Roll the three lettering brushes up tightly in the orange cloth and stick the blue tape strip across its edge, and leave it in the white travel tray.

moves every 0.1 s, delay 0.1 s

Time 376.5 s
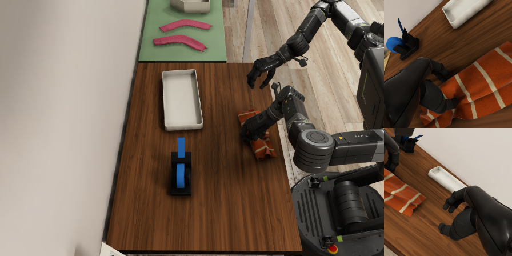C547 R565751540470594482408466478031t515524624i524570625m506570625r490540566l478539559e648704618 L556765483500600500599500516036t515481625i523430625m506431625r490458558l478459552e581697410

hold
hold
hold
hold
hold
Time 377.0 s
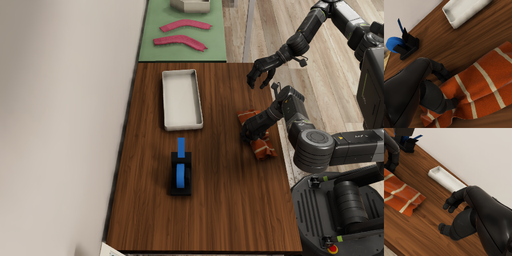C547 R565751540470594482408466478031t515524624i524570625m506570625r490540566l478539559e648704618 L556765483500600500599500516036t515481625i523430625m506431625r490458557l479459552e581697410

hold
hold
hold
hold
hold
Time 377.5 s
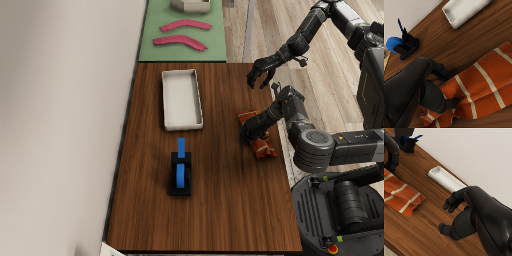C547 R565751540470594482408466478031t515524624i524570625m506570625r490540566l478539559e648704618 L556765483500600500599500516036t515481625i523430625m506431625r490458557l479459552e581697410

hold
hold
hold
hold
hold
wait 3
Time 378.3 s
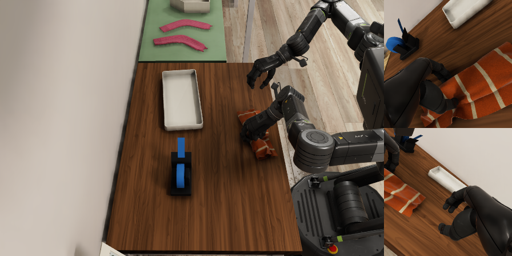C547 R565751540470594482408466478031t515524624i524570625m506570625r490540566l478539559e648704618 L556765483500600500599500516036t515481625i523430625m506431625r490458557l479459552e581697410

hold
hold
hold
hold
hold
